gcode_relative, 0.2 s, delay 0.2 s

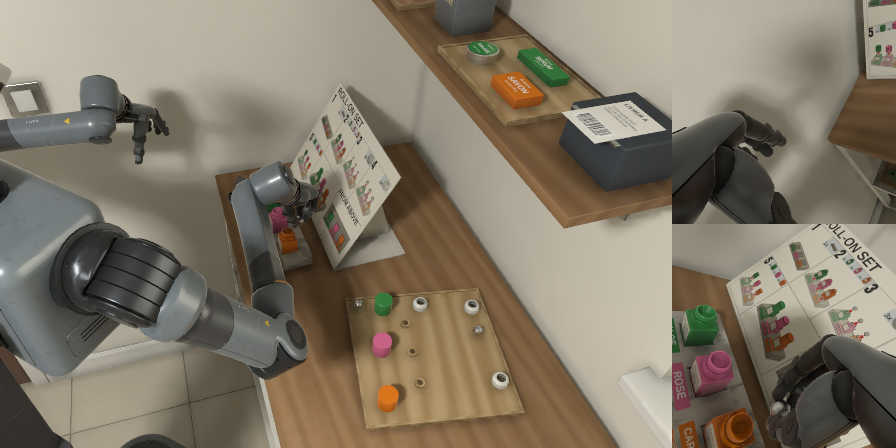R 601 -143 125, 0 0 -100, 100 -3 0, 14, tips 17 32 123, 25 63 125, 6 63 124, -13 42 57. L 544 236 237, 1 0 -100, -97 -26 -1, 96, tips 17 13 122, 29 -106 123, 6 -107 125, -18 -107 121. Camera -224 -674 1059, 64 33 -70, 48 -88 2

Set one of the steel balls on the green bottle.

T1 G91 G1 X25.5 Y41.2 Z2.3 A0.2 B0.0 C3.0 S0.1
